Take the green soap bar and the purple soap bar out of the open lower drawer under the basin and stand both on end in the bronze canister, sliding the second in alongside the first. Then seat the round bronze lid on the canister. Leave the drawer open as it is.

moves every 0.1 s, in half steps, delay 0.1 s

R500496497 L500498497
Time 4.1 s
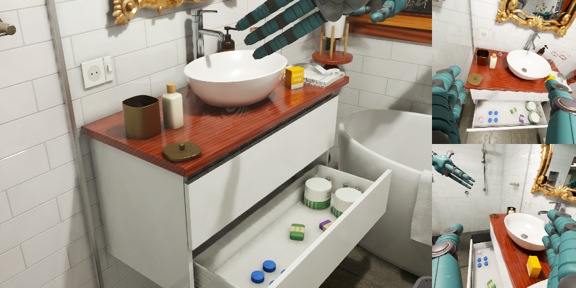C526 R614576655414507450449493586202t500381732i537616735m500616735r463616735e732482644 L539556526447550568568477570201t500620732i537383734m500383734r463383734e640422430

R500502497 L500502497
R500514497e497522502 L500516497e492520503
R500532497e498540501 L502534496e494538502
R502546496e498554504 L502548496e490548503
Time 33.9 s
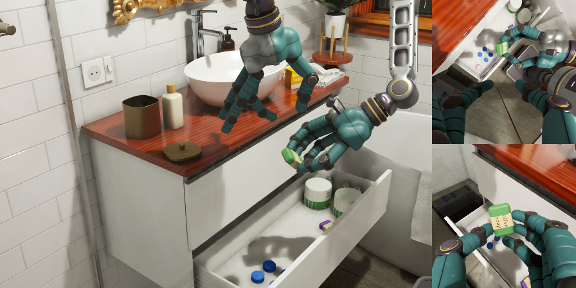C526 R561670566420560506496486599049t500460731i537529734m500537734r463507732e655530624 L543619539527595513596472504052t500542732i537335706m500462735r463335706e595461488

R494456472519482528500 L507508502
R494456472519482528500 L507506502
R494454472519482528500 L507506502
R494454472518482527500 L506506501
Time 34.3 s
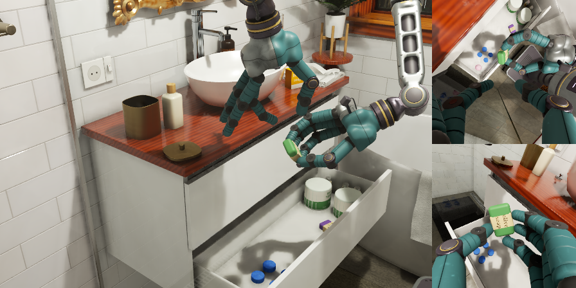C526 R559660560410543501487470594049t500460731i537529734m500537734r463507732e654534624 L544621539527595513596472504052t500542732i537335706m500462735r463335706e594462489

R495456474518484527500 L506508501
R493458475518484527500 L507506502
R496464478515486524500 L507506502
R497470482512488519500 L507506502
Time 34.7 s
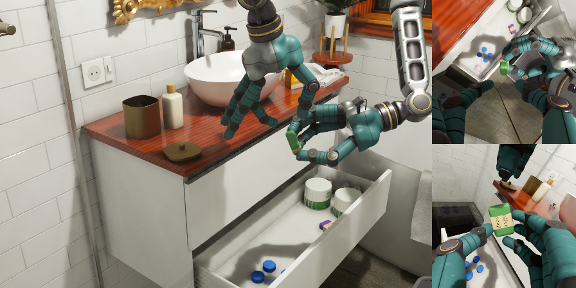C526 R557651554404526494482454587049t500460731i537529734m500537734r463507732e651537622 L545624539527595513596472504052t500542732i537335706m500462735r463335706e593463490

R499478488507492512500 L506504501
R500484493504496509500 L506502501
L504500502
L504500502
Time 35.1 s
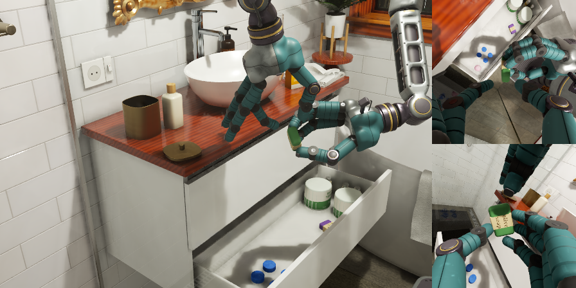C526 R556647551402519490482448583049t500460731i537529734m500537734r463507732e650539621 L545625539527595513596472504052t500542732i537335706m500462735r463335706e593464490

R501496502498500501500 L503498500
hold
hold
hold
L506502501
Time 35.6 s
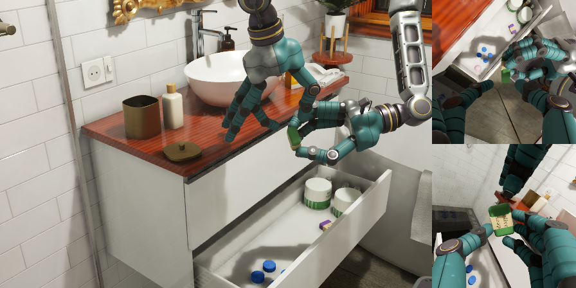C526 R556647551402518490482448584049t500460731i537529734m500537734r463507732e650539621 L545626539527595513596472504052t500542732i537335706m500462735r463335706e593464490

L508510501
L513520500
L517528502
L520532503
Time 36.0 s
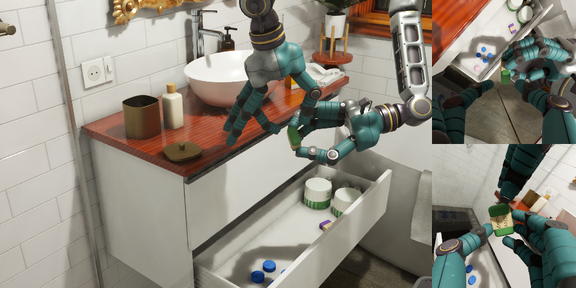C526 R556647551402518490482448584049t500460731i537529734m500537734r463507732e650540621 L547629540527595512596472504052t500542732i537335706m500461735r463335706e592465491

L517532502498498501500
L513522500
L510512500
L507502500
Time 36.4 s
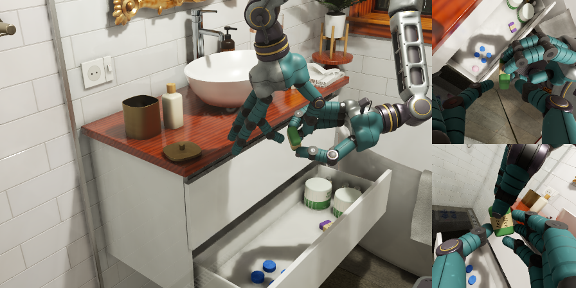C526 R556647551402518490482448584049t500460731i537529734m500537734r463507732e650539621 L549636540527595512596472505052t500542732i537335706m500461735r463335706e590467494

L504498499
hold
hold
Lt500495500m500506500
Lt500489500m500511500
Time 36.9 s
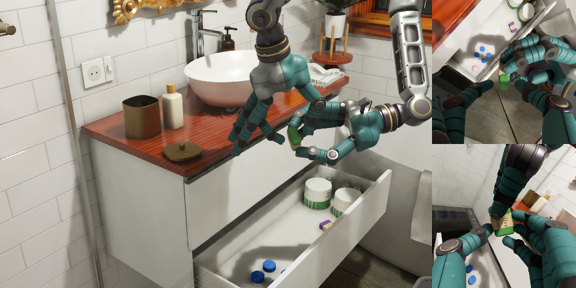C526 R556647551402518490482448584049t500460731i537529734m500537734r463507732e650539621 L550636540527596512596472505051t500542732i537335706m500462735r463335706e590467494

Lt500488500m500512500
Lt500488500m500512500
Lt500497500m500501500
Lt500496499i500503503m500506498r500503503
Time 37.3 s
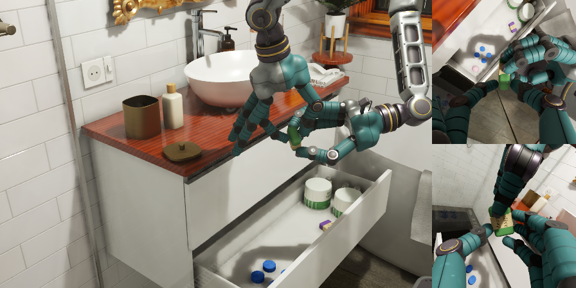C526 R556647551402518490482448584049t500460731i537529734m500537734r463507732e650540621 L550636540527596512596472505025t500529732i537335706m500475735r463335706e590467494

Lt500493497i500510508m500512495r500509508
Lt500488496i500510508m500520493r500510508
Li500510508m500518494r500510508
L503496500i500510507r500510508
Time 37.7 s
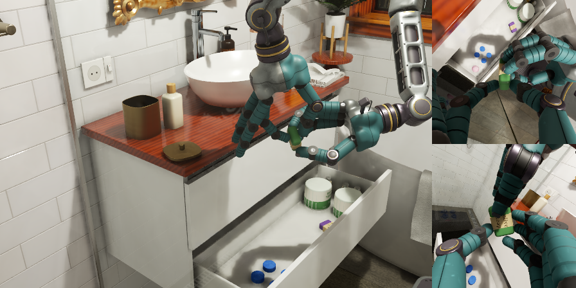C526 R556647551402518490482448584049t500460731i537529734m500537734r463507732e650540621 L550637540527596512596472505021t500527731i537345714m500477734r463345714e590467494

Li500510507r500510507
Li500511507r500511507
Li500511507r500509506
Rt500505499i500496499m500496499 Li500511506r500511506
